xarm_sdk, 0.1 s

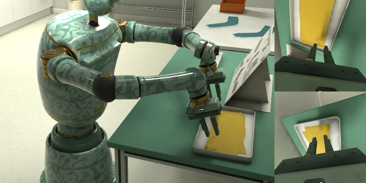R 730 -161 66, 37 7 -93, -92 -13 -37, 24. L 673 71 79, 28 2 -96, -95 -14 -28, 24. Base. Camera 981 -1229 756, -41 80 -44, 89 45 0
right.set_servo_cartesian([729.7, -161.3, 66.1, -158.0, 0.7, -81.7])
right.set_gripper_position(185)
left.set_servo_cartesian([673.3, 71.2, 78.7, -163.5, -1.0, -81.7])
left.set_gripper_position(183)
base.move(0.0, 0.0, 0.0)

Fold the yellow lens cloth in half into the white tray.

right.set_servo_cartesian([761.0, -166.4, 63.4, -152.7, 0.7, -81.6])
left.set_servo_cartesian([635.0, 67.8, 104.4, -163.7, -0.9, -81.7])
